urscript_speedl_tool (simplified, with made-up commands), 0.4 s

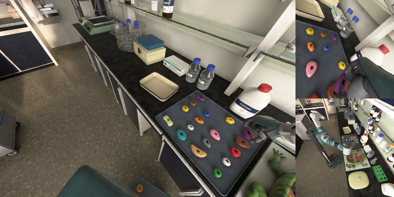R 457 488 216, 0 100 1, 10 -1 99, 38, tips 15 9 125, 15 79 125, 6 44 65, -10 42 58, -22 41 53. Base. Head 27 49. Camera 598, 0 76 65, 100 0 0

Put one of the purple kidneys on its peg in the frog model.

speedl(in_tool([-0.087, -0.261, -0.002, -0.02, 0.00, 0.76]), a=5)
rq_move(195)
set_thumb([0.000, 0.000, 0.000])
set_index([0.000, 0.000, 0.000])
set_middle([0.000, 0.000, 0.000])
set_ring([0.000, 0.000, 0.000])
set_little([0.000, 0.000, 0.000])
set_base([0.000, 0.000, 0.000])
set_head([0.00, 0.00])
